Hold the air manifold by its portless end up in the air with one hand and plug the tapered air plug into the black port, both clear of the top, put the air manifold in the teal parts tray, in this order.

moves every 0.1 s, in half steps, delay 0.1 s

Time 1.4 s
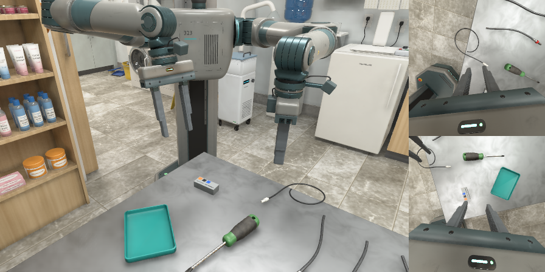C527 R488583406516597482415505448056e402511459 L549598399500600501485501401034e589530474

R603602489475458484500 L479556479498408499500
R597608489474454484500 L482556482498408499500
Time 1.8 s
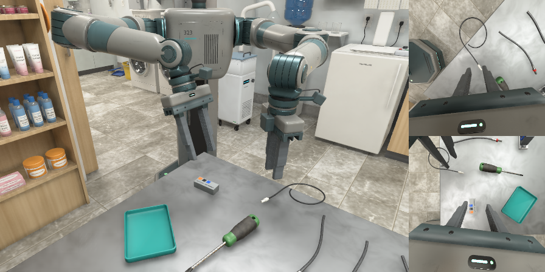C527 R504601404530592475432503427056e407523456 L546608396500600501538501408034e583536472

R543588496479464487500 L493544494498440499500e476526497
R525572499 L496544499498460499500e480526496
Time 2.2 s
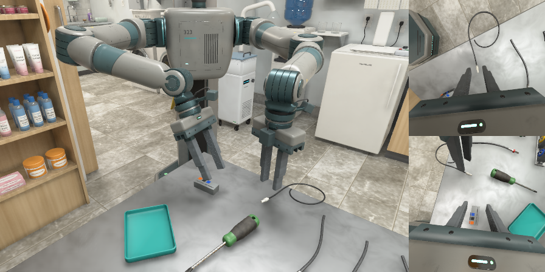C527 R509612404538589473441500419056e407532455 L545615395501600500558500418034e581539472

hold
hold
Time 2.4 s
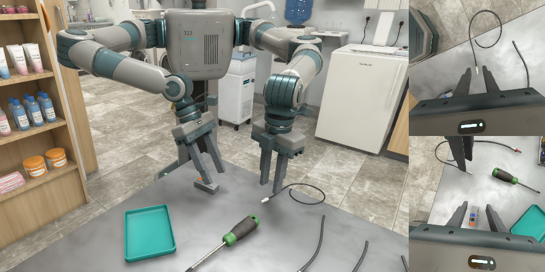C527 R509613403538588473441500419056e407534455 L545615395500600501558500419034e581540472

hold
hold
L501498502
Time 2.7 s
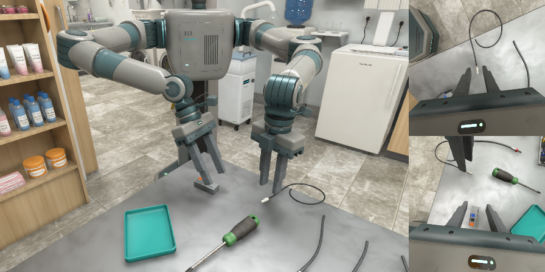C527 R509613403538588473441500419056e407534455 L545615395500600501558500419034e581540472

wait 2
L503496505
R499496504
hold
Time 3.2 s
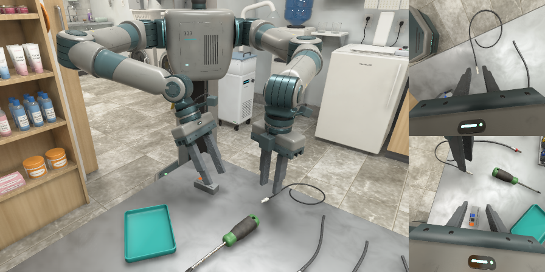C527 R509613404538588473441500419056e407534455 L545615395500600501558500419034e581540472

hold
R501498502
hold
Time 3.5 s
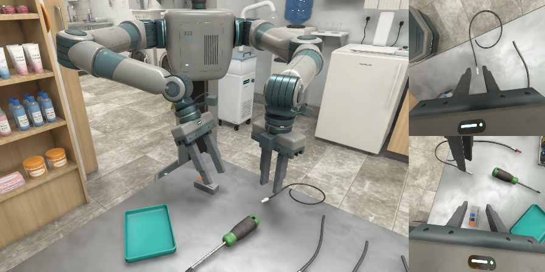C527 R509613404538588473441500419056e407534455 L545615395500600501558500419034e581540472

hold
R499516502 L499516504498498501500
R500534500 L497534503
R500546500 L497548503
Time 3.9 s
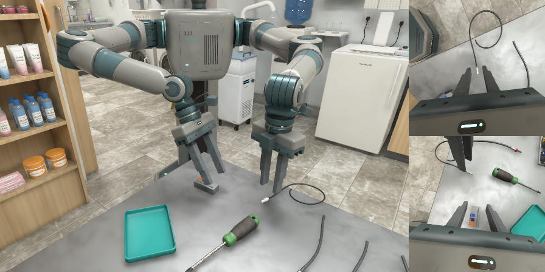C527 R509615404538588473441500419056e407535455 L545617395500600500559500419034e582541472

R500548500 L497548503
R499540502 L499540502
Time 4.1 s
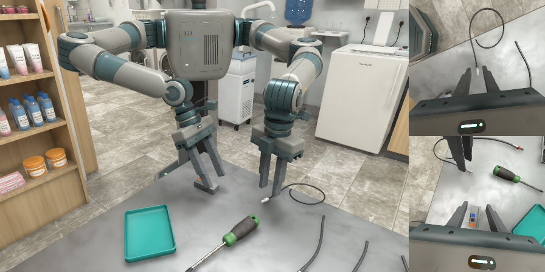C527 R509619403538588473441500419056e408537455 L545621395500600500559500419034e581543472

R499532504 L499530504
R501520502 L501520504
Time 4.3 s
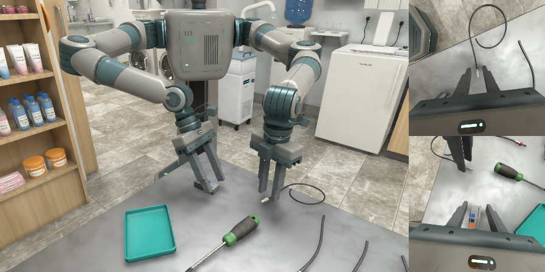C527 R509621403538588473441500419056e408539455 L545623395500600500559500419034e581545472

L501512504
L501504502
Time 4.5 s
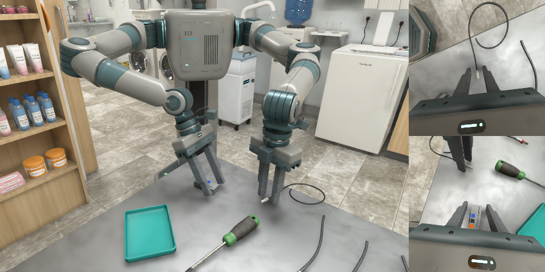C527 R509623403538588473441500419056e408540455 L544625395500600500559500419034e581546472

R499500502
hold
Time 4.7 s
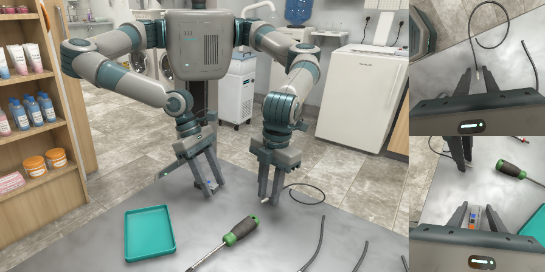C527 R509624403538588473441500419056e408540455 L545626395500600500559500419034e581546472

R499498502500500500460 L499498502500500500466
R499498502500500500460
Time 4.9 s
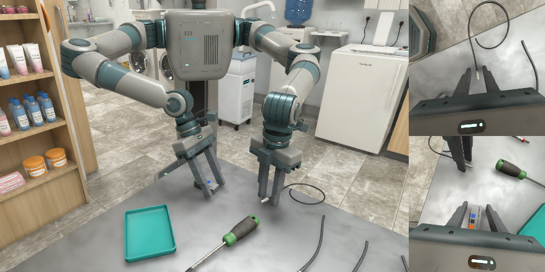C527 R509624403538588473441500419045e408540455 L545626395500600500559500419017e581546472

R501498502500500500460
R499498502500500500490e504498499
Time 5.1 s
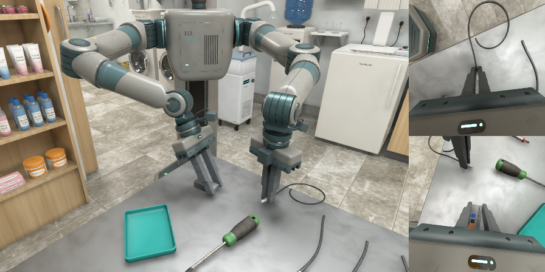C527 R509624403538588473441500419029e408540455 L545626395500600500559500419008e581546472

R501498502500500500490e504496499
R501498502498500499490
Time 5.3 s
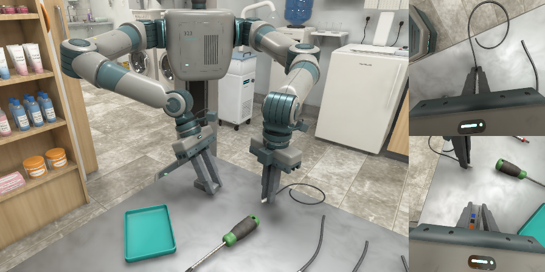C527 R509624403538588473441500419029e408539455 L545626395500600500559500419007e580546472

hold
L501498504
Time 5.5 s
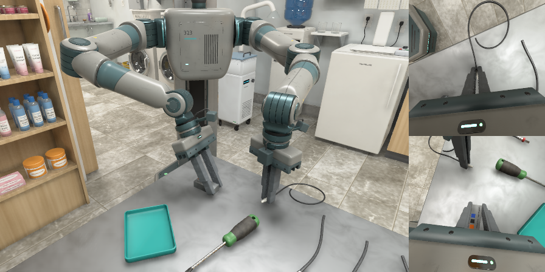C527 R509624403538588472442500419029e408539455 L544626395500600500559500419007e580546472

hold
hold
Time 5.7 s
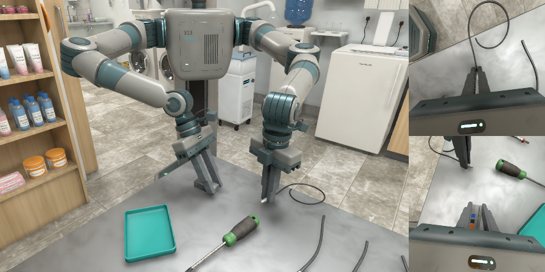C527 R509624403538588472441500419029e408539455 L545626395500600500559500419007e580546472

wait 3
R499478502 L499476502
R498452501502504499500 L498448501498500501500
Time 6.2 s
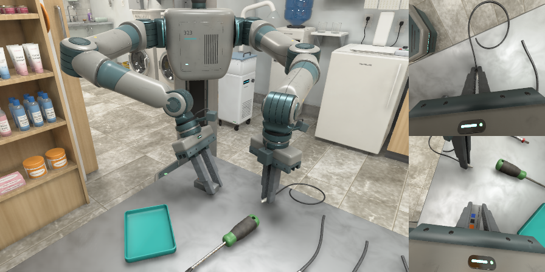C527 R509623403538588472441500419029e408539455 L545625395500600500559500419007e581546472

R492416498508516500500 L493408496494508500500
R485390495516532501500 L486378490485520500500e520434502
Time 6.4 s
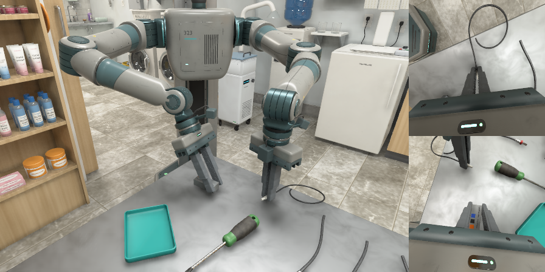C527 R508617403537589472438502421029e407536455 L544618395500600498558499418007e582543472

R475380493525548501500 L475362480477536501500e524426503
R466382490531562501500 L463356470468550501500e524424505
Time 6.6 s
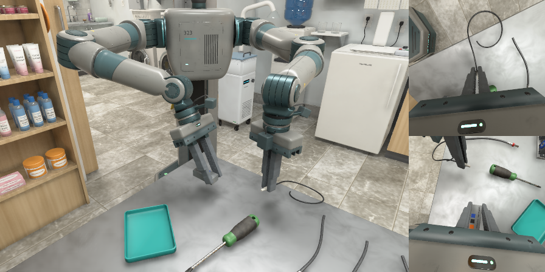C527 R507610402535590473431505427029e407531455 L543610393500600494552495415007e584537473

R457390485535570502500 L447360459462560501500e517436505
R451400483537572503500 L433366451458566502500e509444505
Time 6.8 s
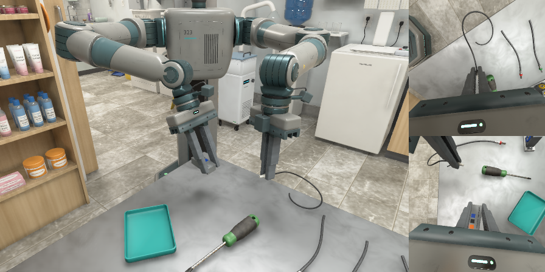C527 R504601401530592476420511442029e408525455 L539599390498599485539487409007e587531473

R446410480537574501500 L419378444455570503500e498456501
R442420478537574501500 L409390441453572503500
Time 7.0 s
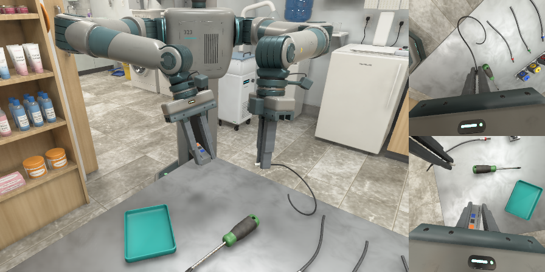C527 R500594400525595480410515460029e409520456 L534589386493596474522476405007e587527474

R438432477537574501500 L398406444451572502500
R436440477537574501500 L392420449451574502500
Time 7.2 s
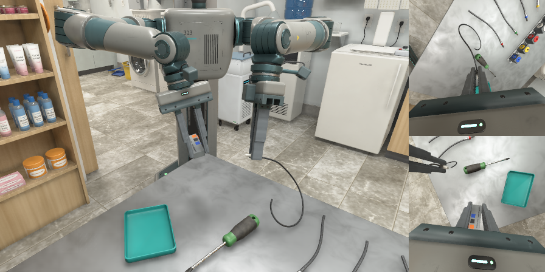C527 R494587397521597486403519485029e410518456 L524580380485591462499462408007e586525474

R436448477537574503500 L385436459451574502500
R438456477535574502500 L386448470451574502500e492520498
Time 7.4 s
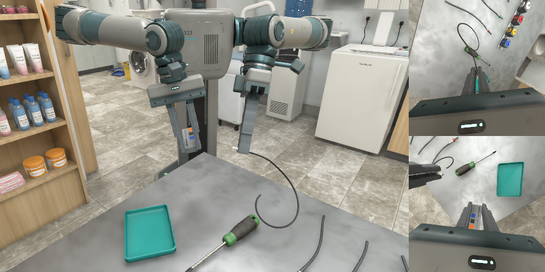C527 R490584396519598490402519501029e410516456 L518577378479588457486453413007e585525473

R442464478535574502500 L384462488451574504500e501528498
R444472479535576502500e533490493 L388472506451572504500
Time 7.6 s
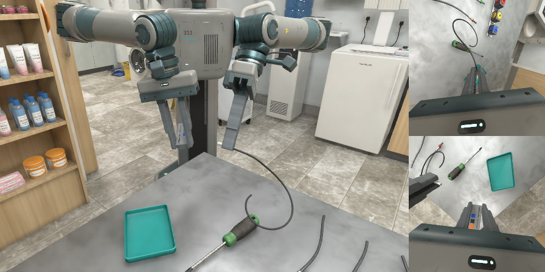C527 R485582394517598496404518522029e412514456 L509573376469582451470443424007e585526473

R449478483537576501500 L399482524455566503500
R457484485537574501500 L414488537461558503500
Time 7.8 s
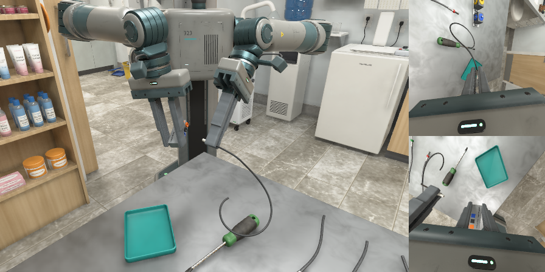C527 R480579392517598504413513548029e414514456 L498572377457574447455432442007e586528473

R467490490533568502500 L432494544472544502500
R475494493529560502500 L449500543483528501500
